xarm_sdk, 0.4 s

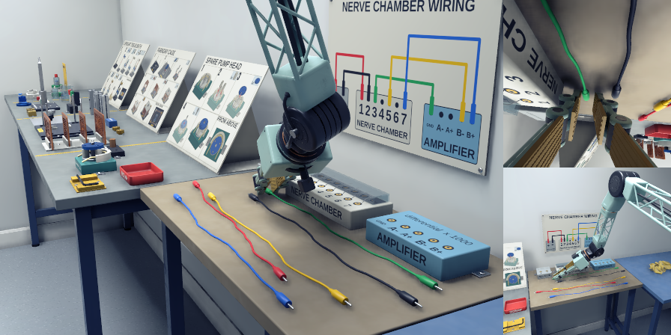R 896 404 28, 13 80 -58, -99 15 -1, 22. Camera 365 -687 405, 40 88 -27, 91 -41 -1
arm.set_servo_cartesian([895.8, 403.9, 28.1, -179.1, 54.5, -97.8])
arm.set_gripper_position(104)

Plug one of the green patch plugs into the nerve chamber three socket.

arm.set_servo_cartesian([896.1, 403.9, 28.0, -180.1, 54.2, -98.5])
arm.set_gripper_position(0)
